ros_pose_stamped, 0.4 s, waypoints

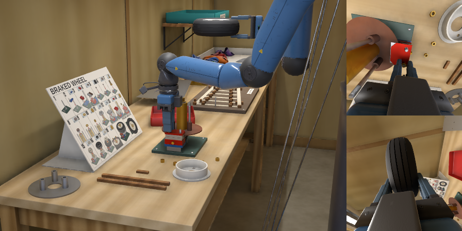R 334 -493 402, 100 5 0, 0 0 -100, 68. L 506 40 97, 0 0 -100, 12 99 0, 17. Camera 179 1456 556, 21 -94 -28, -98 -21 -1
right_pose: {position: {x: 0.3342, y: -0.4928, z: 0.4017}, orientation: {x: -0.514, y: 0.487, z: -0.487, w: 0.512}}
right_gripper: {position: 0.0678}
left_pose: {position: {x: 0.5060, y: 0.0403, z: 0.0970}, orientation: {x: -0.058, y: -0.998, z: -0.001, w: 0.002}}
left_gripper: {position: 0.0170}

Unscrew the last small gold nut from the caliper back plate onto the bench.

right_pose: {position: {x: 0.3336, y: -0.4919, z: 0.4044}, orientation: {x: -0.507, y: 0.480, z: -0.494, w: 0.518}}
right_gripper: {position: 0.0577}
left_pose: {position: {x: 0.5058, y: 0.0408, z: 0.0967}, orientation: {x: -0.040, y: -0.999, z: 0.002, w: -0.003}}
left_gripper: {position: 0.0000}
